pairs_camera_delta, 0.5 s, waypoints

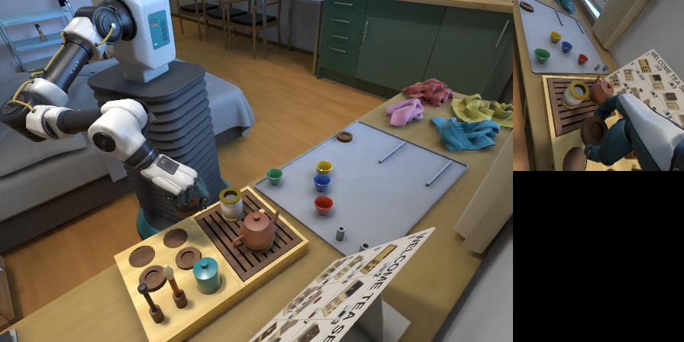R -162 73 683, 4 77 64, 98 8 -16, 51, tips 15 13 124, 24 78 125, 6 79 125, -10 42 56, -22 41 51. Base. Camera 631, -4 -77 -63

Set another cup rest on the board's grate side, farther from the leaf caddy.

position x=+2 y=-1 z=+1 rotation rx=-0.1 ry=-0.1 rz=+0.2 grip=-15 thumb thumb_x=+0 thumb_y=+10 thumb_z=-1 index index_x=-1 index_y=-4 index_z=-1 middle middle_x=+0 middle_y=-5 middle_z=-1 ring ring_x=-1 ring_y=+0 ring_z=+0 little little_x=+0 little_y=+0 little_z=+0 | base forward=-10 left=-13 turn_left=-3.0
